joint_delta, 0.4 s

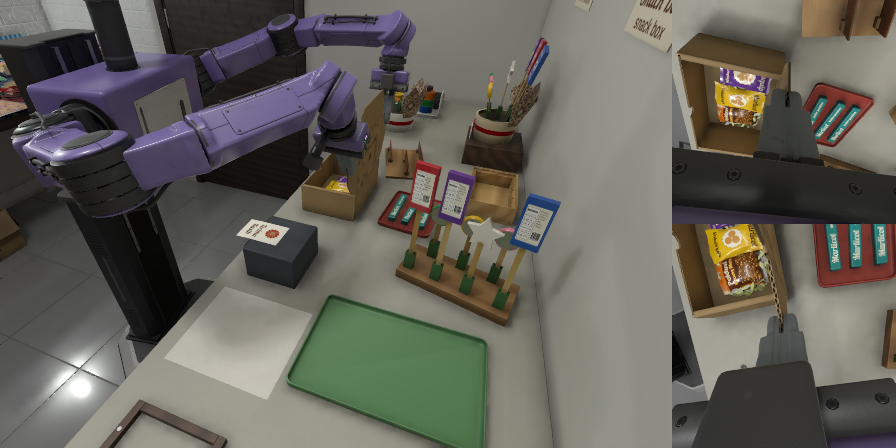R joints 104 38 89 86 -41 -85 -5, 572 -67 175, 11 48 -87, 98 -22 0, 2. L joints 115 30 67 56 -20 -112 -38, 626 222 181, -3 -18 -98, 99 -14 0, 2. Torso joints 632. Base. Camera 659 -737 523, -13 79 -60, 98 18 2

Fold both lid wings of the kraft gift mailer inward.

R580527426650336608862498 L568562440649450620758498 B500500500
